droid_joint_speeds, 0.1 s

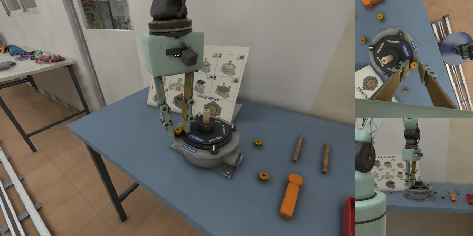R joints 22 33 127 0 20 99, 582 -227 121, 0 0 -100, -85 52 0, 35. Torso joints 157. Base. Camera 276 -490 406, 64 55 -54, 62 -78 -6

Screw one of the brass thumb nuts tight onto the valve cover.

[0.00, 0.00, 0.00, 0.01, -0.01, -1.55, 0.80, 0.000, 0.000, 0.000, 0.00]
